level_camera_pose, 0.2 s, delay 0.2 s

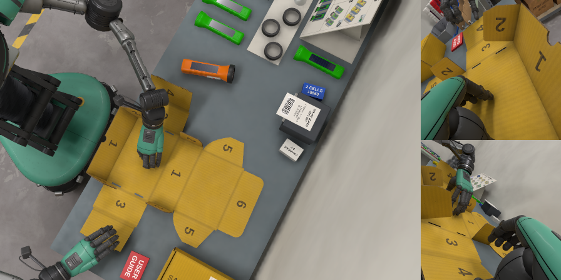R -310 1273 -64, 45 82 36, 64 -58 51, 60, tips 17 11 125, 21 85 125, 4 86 125, -12 86 122, -27 88 109. L -189 1323 210, 1 100 0, 23 0 97, 82, tips 14 0 126, 20 -91 128, 4 -103 125, -13 -102 122, -28 -99 105. Base. Camera 1339, 0 99 17, 100 0 0
R422818234545582536564442551060t500500500i500500500m500500500r500500500l500500500 L453831303501600500523500597082t500500500i500500500m500500500r500500500l500500500 B500500500

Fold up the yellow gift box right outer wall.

R423825236546581538563441550063t498497500 L453835304500600500523499597067t501495501i501497499m501502501l500499500
